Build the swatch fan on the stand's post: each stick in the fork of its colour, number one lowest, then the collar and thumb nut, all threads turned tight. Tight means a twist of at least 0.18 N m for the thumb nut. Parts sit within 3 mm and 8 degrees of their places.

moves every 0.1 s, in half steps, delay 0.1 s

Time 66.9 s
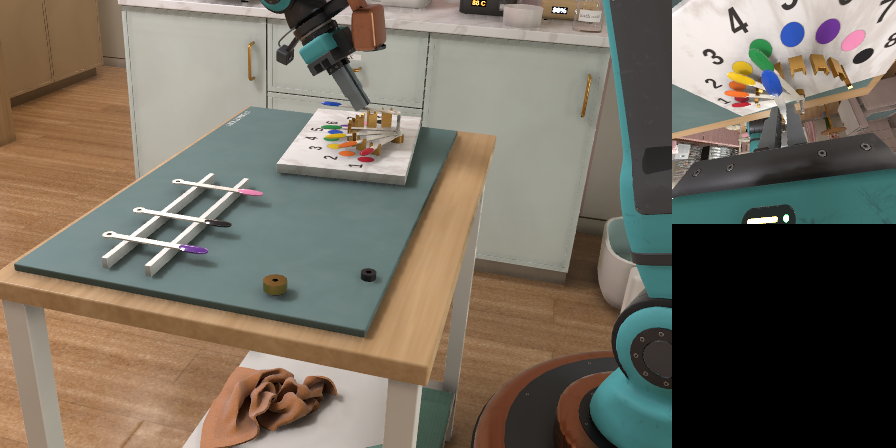C525 R515579544556580479534500594009

R515508546500502500500
R510510525
R504510506
R501514498
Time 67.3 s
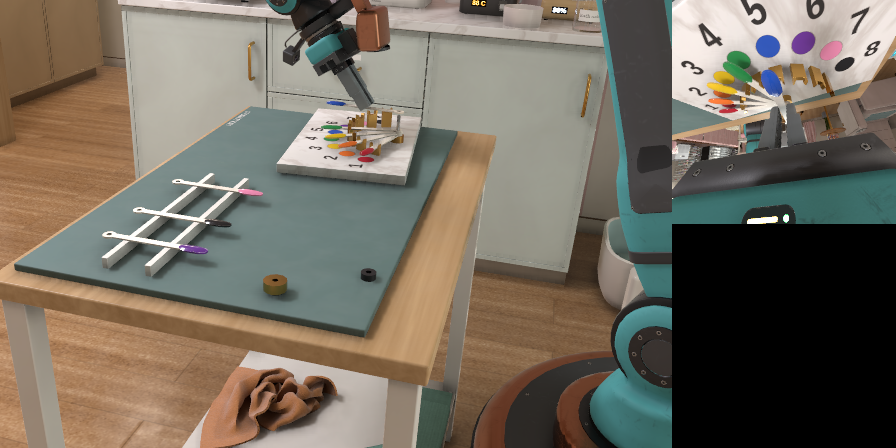C525 R517581551556580479535500594009

R501522498
R501530498
R501532498
R501526498
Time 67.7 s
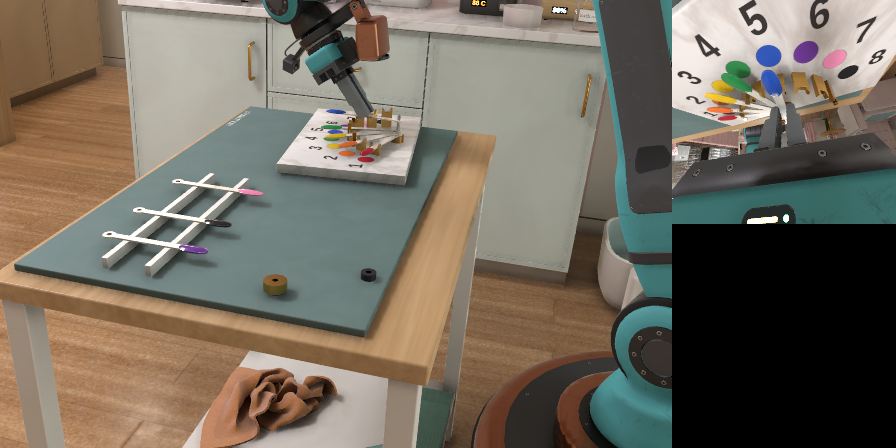C525 R517586551556580479535500594009

R501514498
hold
hold
R501498498500500500504
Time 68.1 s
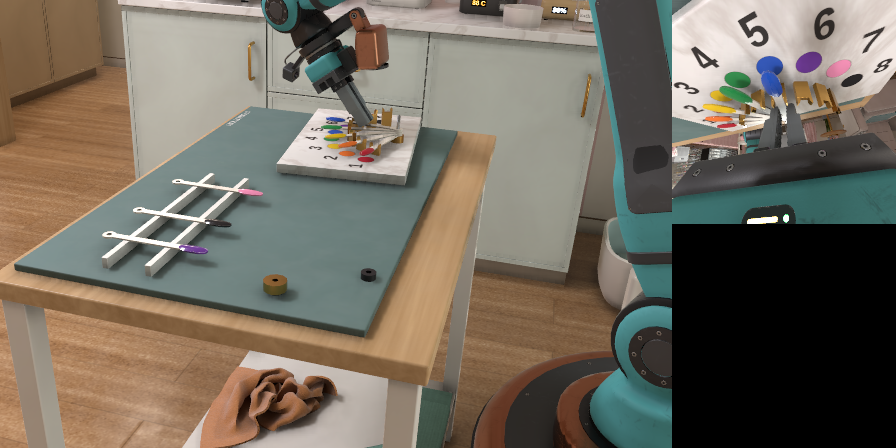C525 R517588551556580479535500594009

hold
hold
hold
R503478499502494501500
R503462499502488501500
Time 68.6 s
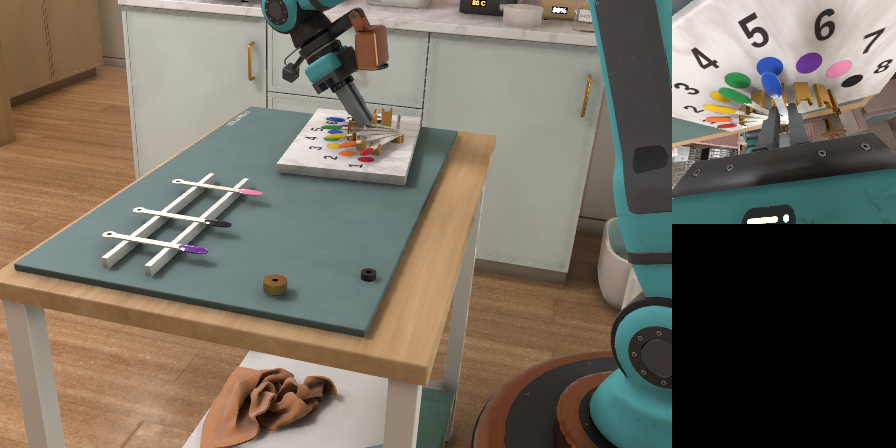C525 R517588551556580479535500594013

R501454498502474501500
R499462497500462500506
R495472496500454500500
R494478494500452500500
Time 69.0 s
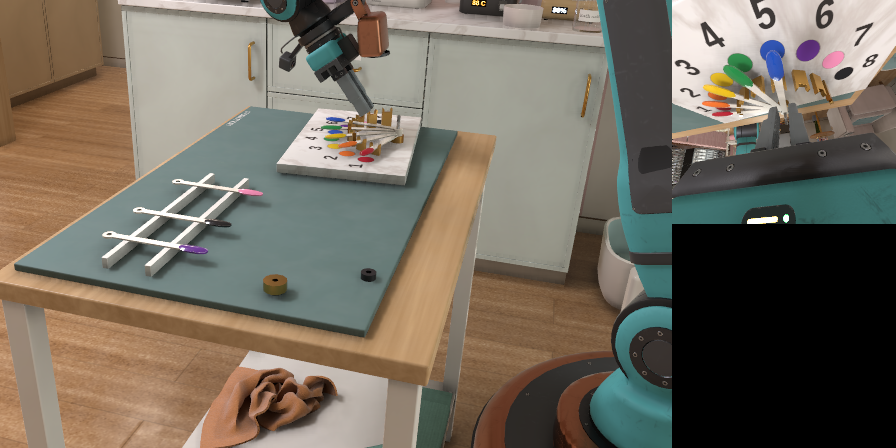C525 R517582551559580488519500598019

R490482488500452500500
R486488484500452500500
R485490482500452500500
R483492481502452501500
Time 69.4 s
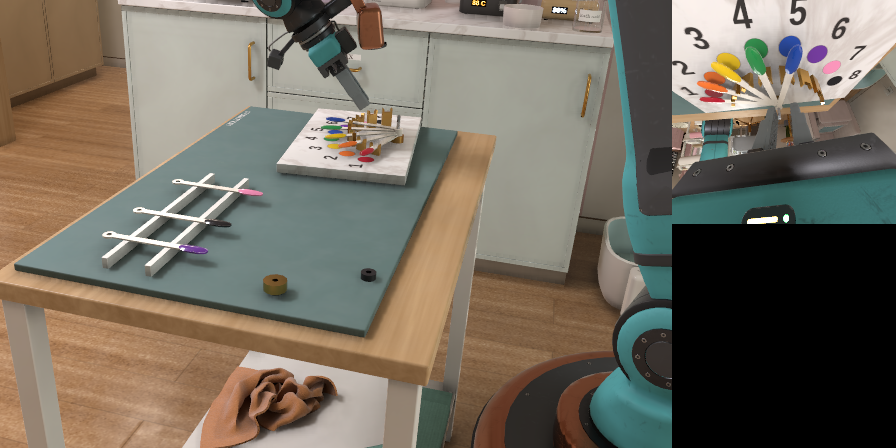C525 R515580550560580503494501600019

R482494479502452501500
R481496476502452501500
R479498475499452502500
R477498477499452502500
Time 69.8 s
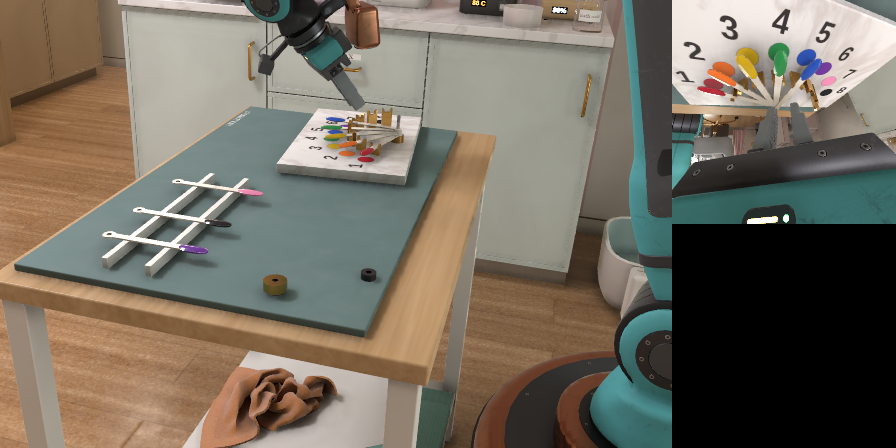C525 R512579546555580522463500593019

R477498477499452502500
R477498475502452501500
R477500475502452501500
R475498474500452500500
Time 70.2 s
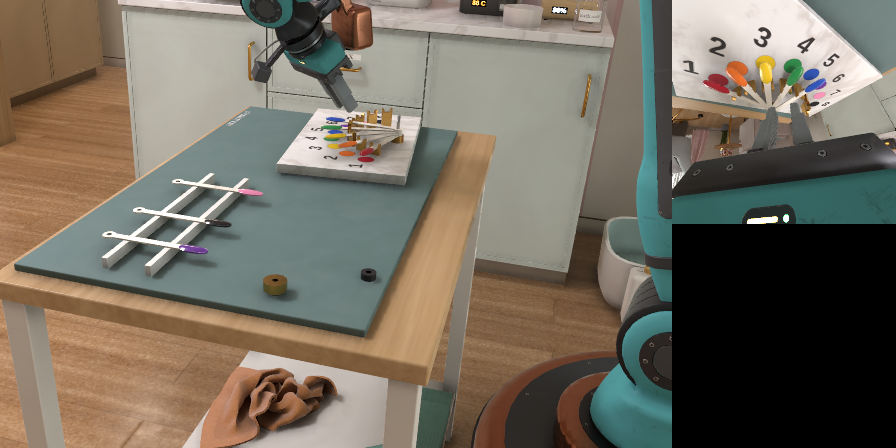C525 R508579542547580537438500578019

R475498474500452500500
R475498474499452502500
R476498472499450502500
R476498472499452502500
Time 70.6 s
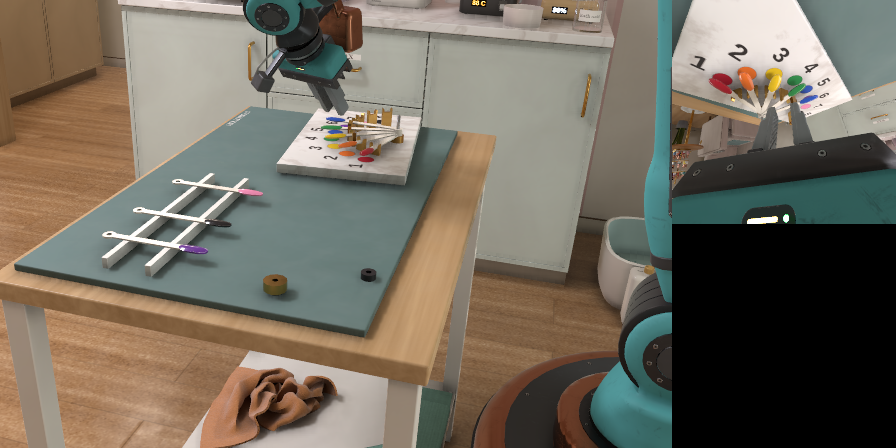C525 R503579538534580549418500558019

R476498472500452500500
R474498471500452500500
R474498471500452500500
R474498471499450502500
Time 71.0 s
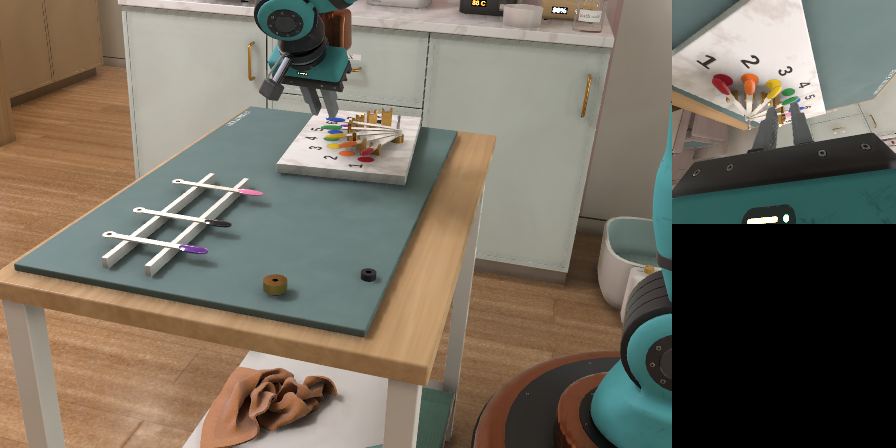C525 R499579534521580555406501535019

R474498471499452502500
R474500471499452502500
R473498469499452502500
R475500470499452502500
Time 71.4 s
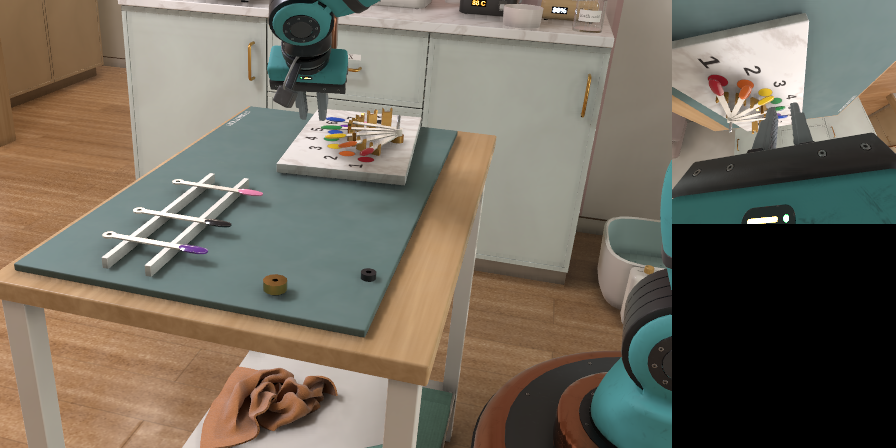C525 R493579529502581559400500504019

R475498470499452502500
R475498470500452500500
R474498467500452500500
R474498467499450502500
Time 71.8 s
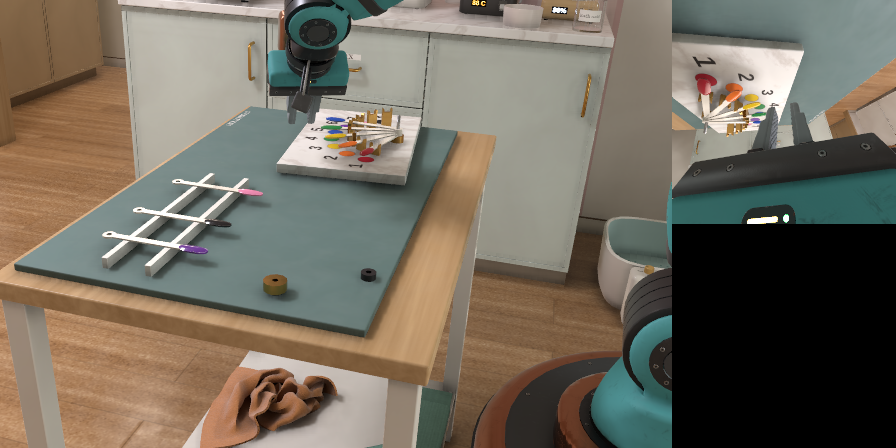C525 R489580524486581557403500475019

R476496466499450502500
R476498466499452502500
R476498466500452500500
R474498465500452500500
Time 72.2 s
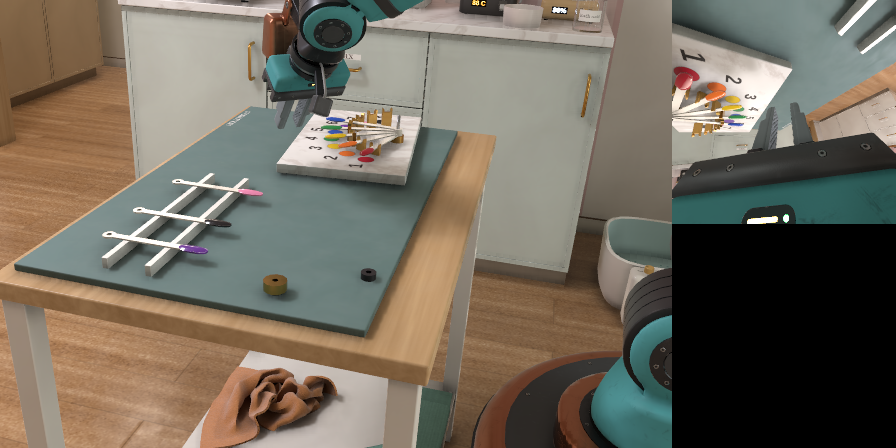C525 R485580519471581552413500451019

R476498466500452500500
R476498466499452502500
R476500466499452502500
R477498464499452502500
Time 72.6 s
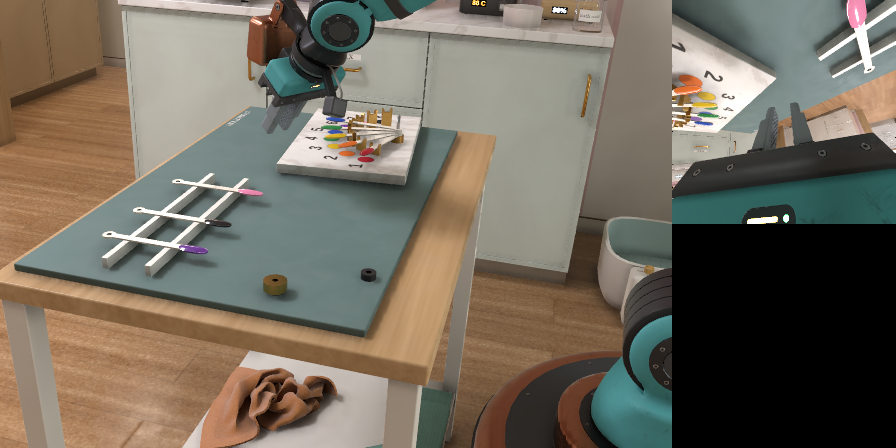C525 R480580512457581540432500426019

R477498464500450500500
R479498465500454500500
R485498476500466500500
hold
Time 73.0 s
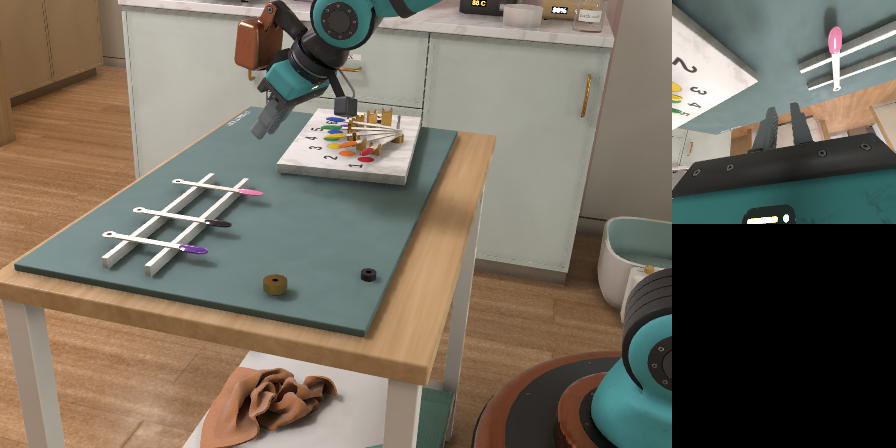C525 R476580507448581528453501412019

hold
hold
hold
hold
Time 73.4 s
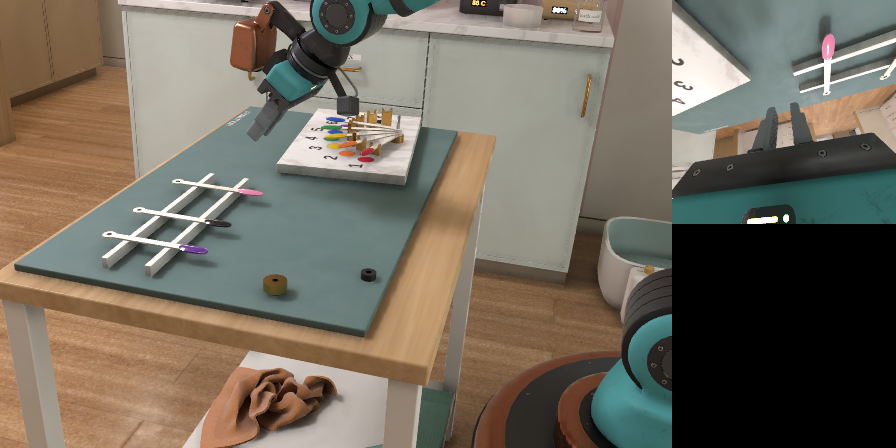C525 R475580505446581524460500408019

hold
R504498499
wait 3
R500498500
hold
R499498497500498500500
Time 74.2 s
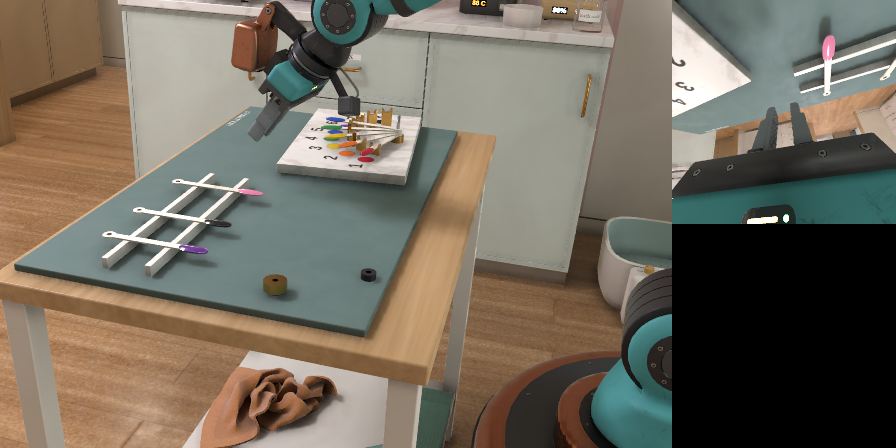C525 R475580506446581524460500408019

R494498487500484500500
R487498476500468500500
R483498466500456500500
R479498463500452500500
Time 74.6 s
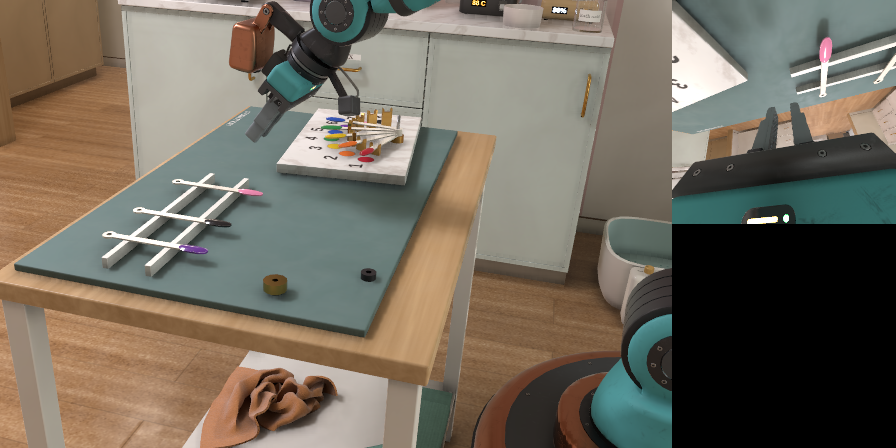C525 R474580504445581520467500406019

R480498461500452500500
R480498461500450500500
R481498463499450502500
R481498463499450502500
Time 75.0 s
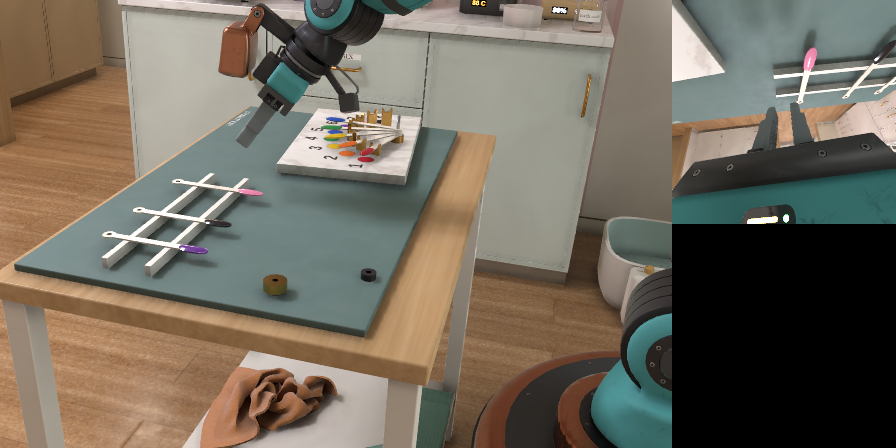C525 R470580497442581502498501400019

R483498464500452500500
R484498462500452500500
R484498462498452499500
R484498462498450499500
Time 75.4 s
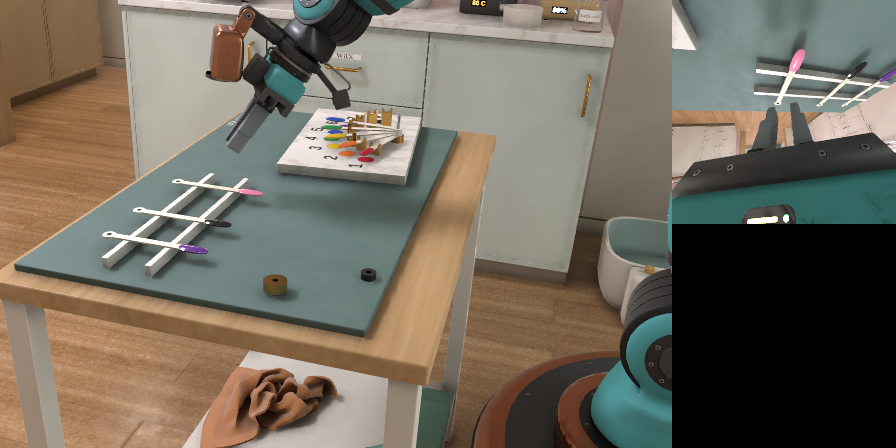C525 R467580491443581485527501404019

R483500464498450499500
R486500463500452500500
R486498463500452500500
R488498464500452500500
